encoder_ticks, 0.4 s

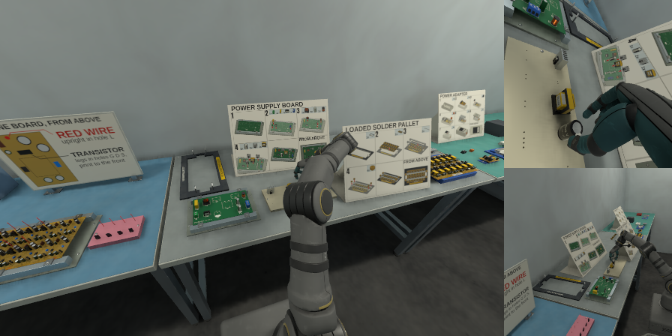R joints 7 42 -54 66 69 93 -100, 505 -213 61, 0 0 -100, 70 71 0, 19, tips 13 17 105, 13 61 106, 5 36 62. Torso joints 341. Base. Camera 24 135 528, 78 -21 -60, -26 -97 0
2132,2531,1436,2800,2836,3107,905,19,13,17,105,13,61,106,5,36,62,341,0,0,2048

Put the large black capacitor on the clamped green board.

2124,2537,1445,2839,2837,3078,875,19,13,17,105,13,61,106,5,37,62,341,0,0,2048
